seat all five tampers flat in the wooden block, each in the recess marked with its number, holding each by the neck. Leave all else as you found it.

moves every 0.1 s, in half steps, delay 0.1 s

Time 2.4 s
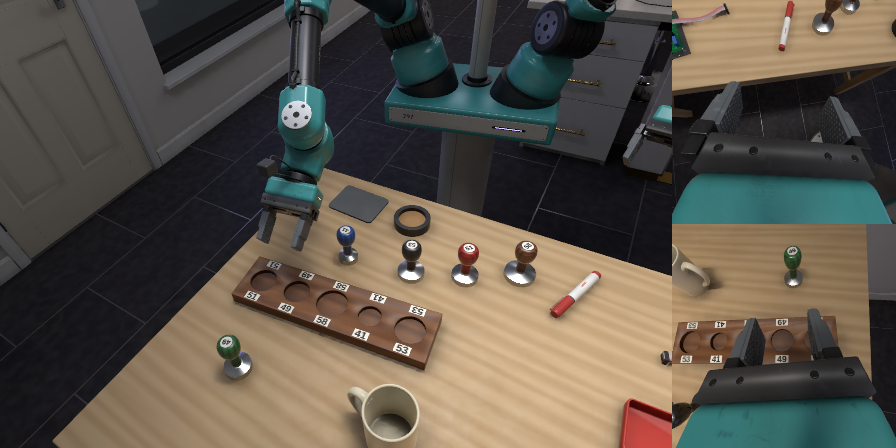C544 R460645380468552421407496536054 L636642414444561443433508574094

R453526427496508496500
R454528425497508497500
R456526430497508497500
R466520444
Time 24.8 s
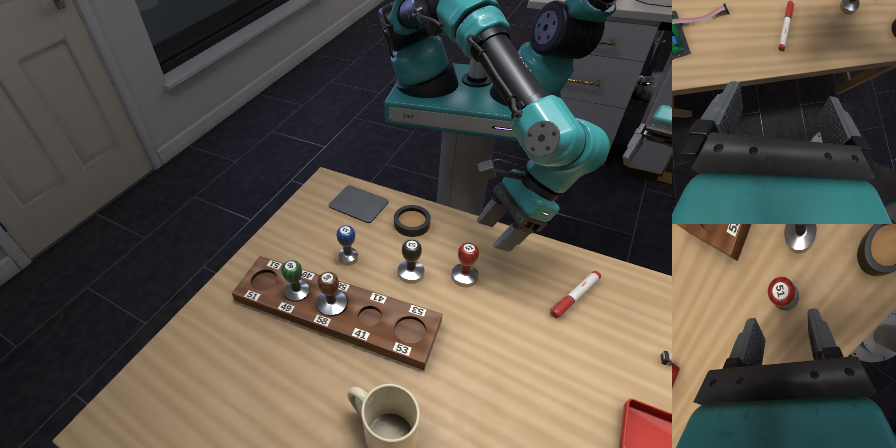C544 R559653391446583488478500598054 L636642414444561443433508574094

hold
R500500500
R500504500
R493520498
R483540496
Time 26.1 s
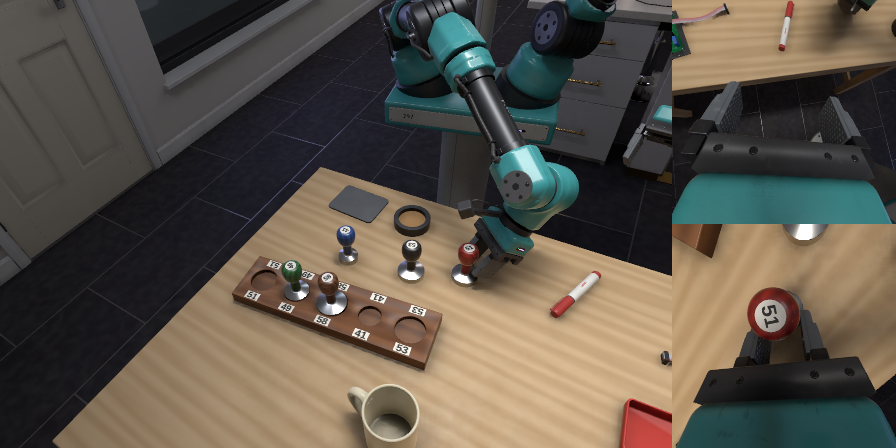C544 R551673389447584488478500598034 L636642414444561443433508574094

R500500500
hold
R500500500
hold
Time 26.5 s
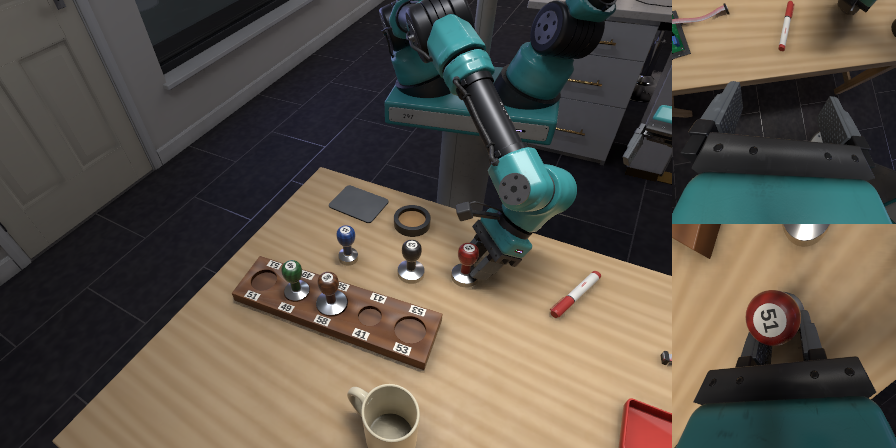C544 R551674389447584488478500598034 L636642414444561443433508574094

hold
R500500500500500500492
hold
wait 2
R500500500500500500487
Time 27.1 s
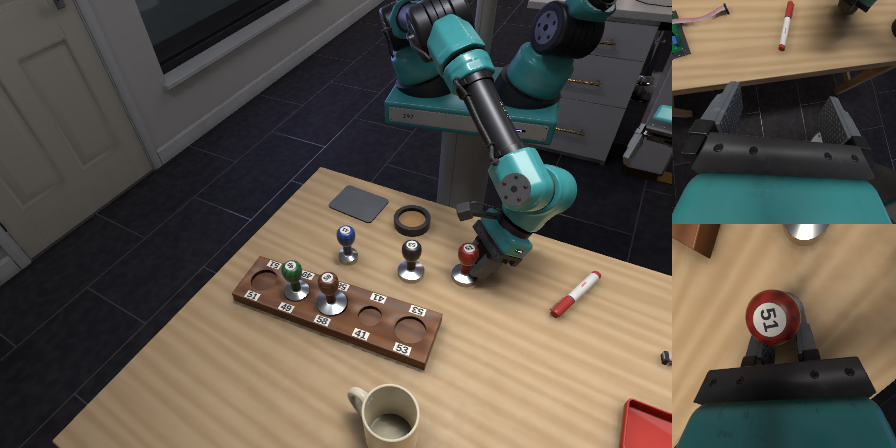C544 R551674389447584488478500598026 L636642414444561443433508574094

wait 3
R500500500500500500494
hold
hold
R500478500500498500500
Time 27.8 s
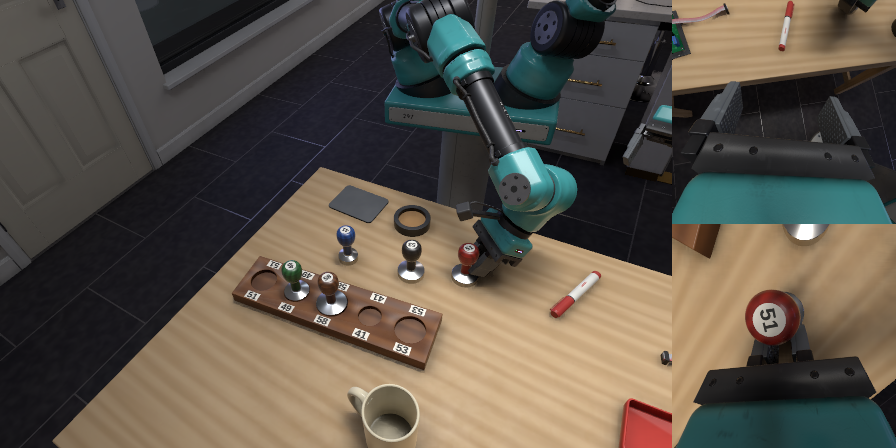C544 R551674389447584488478500598018 L636642414444561443433508574094

R494452500500496500500
R482422498500490500500
R466408498500486500500
R446406500500484500500
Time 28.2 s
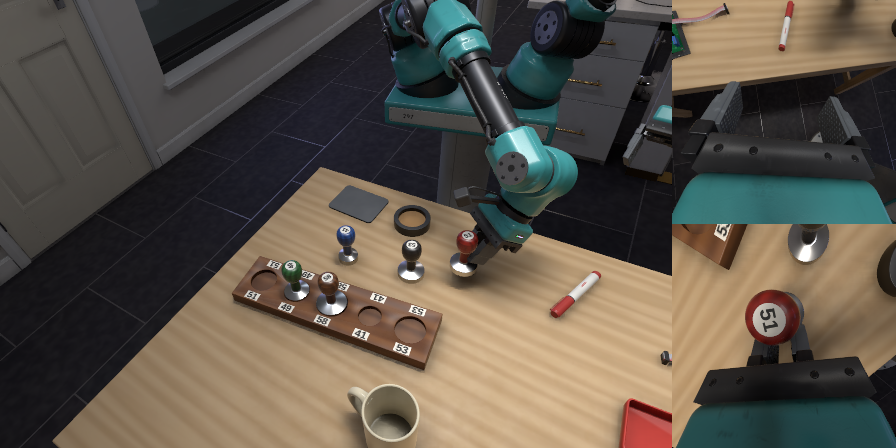C544 R548662389448584485473500596018 L636642414444561443433508574094

R428416500500482500500
R412432507500482500500
R403448512501482501500
R397462514501482501500
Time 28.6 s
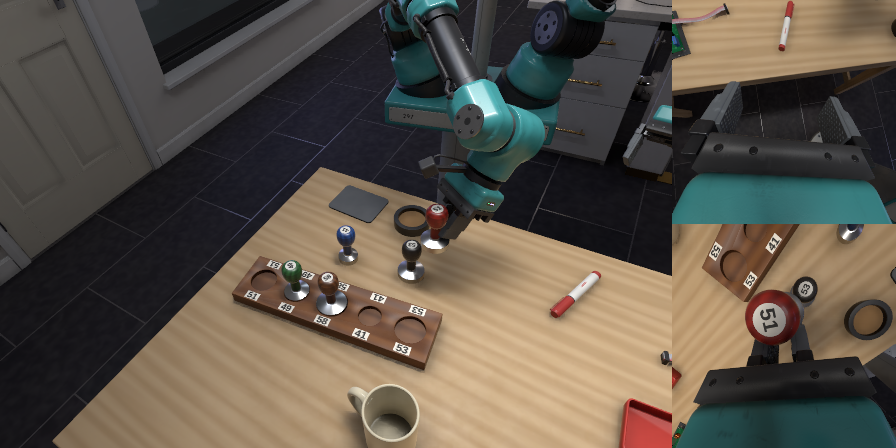C544 R532646389450584478460500592018 L636642414444561443433508574094

R396474518500482500500
R391486522499482501500
R392496524499482501500
R391504525500482500500
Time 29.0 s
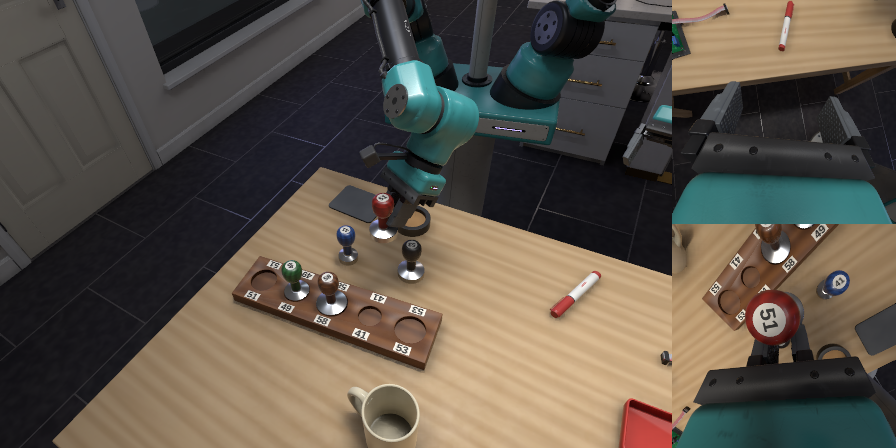C544 R509641393453584472448500585018 L637642414444561443433508574094

R394510525500482500500
R394520525500482500500
R397528523500482500500
R398534519499482501500
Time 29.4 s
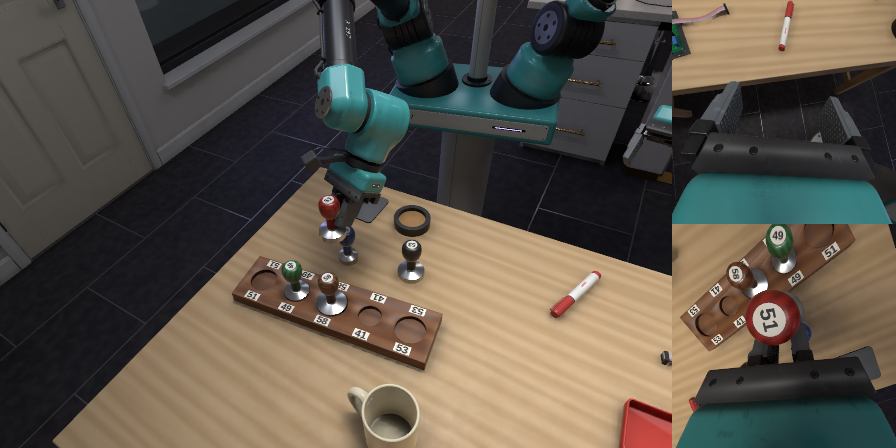C544 R483646398459584465435500576018 L636642414444561443433508574094

R400540514499482501500
R404546503500482500500
R408552491500482500500
R422554479499484501500
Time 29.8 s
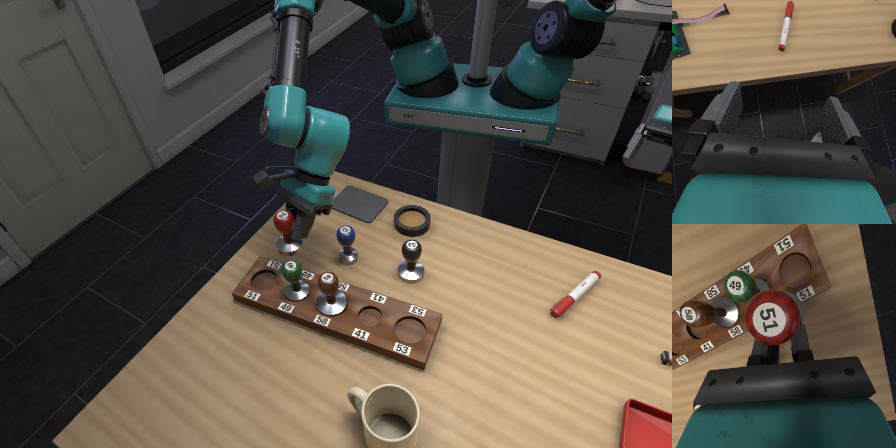C544 R464654399464584460427500568018 L636642414444561443433508574094

R434550471499486501500
R455538471
R473524476500496500500
R491510484
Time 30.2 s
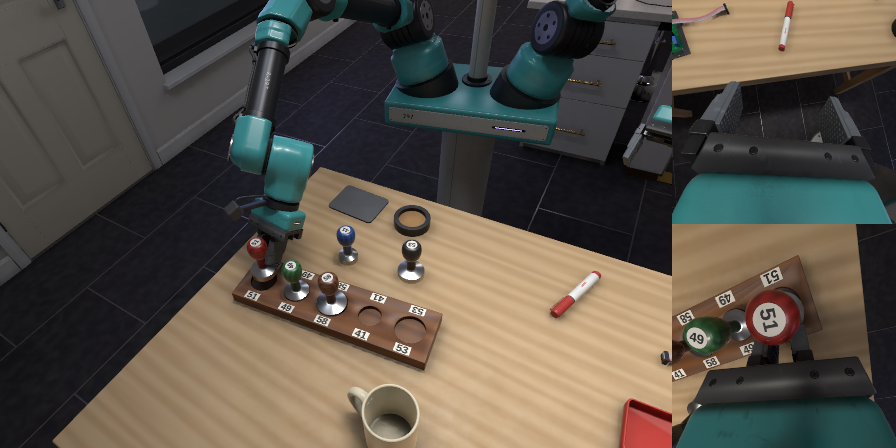C544 R451665393467584457421500561018 L636642414444561443433508574094

R497502494
hold
hold
R503502500499500501500
R501508501
